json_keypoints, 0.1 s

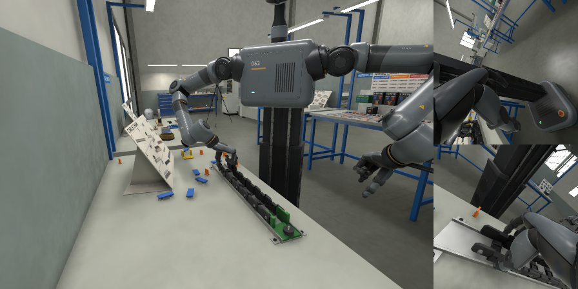R 170 -177 46, -7 6 -100, -61 79 9, 35, tips 17 10 124, 26 77 124, 6 45 63, -14 43 56. L 237 329 93, -3 -42 -91, 98 15 -10, 54, tips 17 1 123, 28 -94 125, 6 -44 75, -13 -40 66. Base. Camera 992 230 410, -84 -47 -27, -48 87 -3
{"right": {"points": [178.4, -184.2, 165.4, 186.5, -199.0, 43.5, 152.9, -156.0, 48.3], "thumb": [17.1, 9.7, 123.7], "index": [26.3, 77.1, 124.4], "middle": [5.6, 44.8, 63.3], "ring": [-13.5, 42.6, 56.3]}, "left": {"points": [240.6, 379.6, 201.4, 273.4, 334.3, 89.0, 200.9, 322.9, 96.6], "thumb": [16.6, 1.5, 123.3], "index": [27.9, -93.8, 124.9], "middle": [5.6, -43.8, 74.8], "ring": [-13.1, -40.0, 66.4]}, "base": [0.0, 0.0, 0.000]}

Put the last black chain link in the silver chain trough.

{"right": {"points": [177.4, -183.2, 162.1, 180.5, -191.8, 40.8, 156.0, -160.6, 44.5], "thumb": [20.9, 37.7, 119.6], "index": [24.3, 51.5, 117.7], "ring": [-13.4, 42.6, 56.2]}, "left": {"points": [240.3, 379.9, 201.2, 273.4, 334.7, 88.8, 200.4, 323.2, 96.5], "thumb": [16.5, 1.4, 123.3], "index": [27.2, -93.5, 124.7], "middle": [5.6, -43.5, 75.2], "ring": [-13.1, -40.0, 66.6]}}
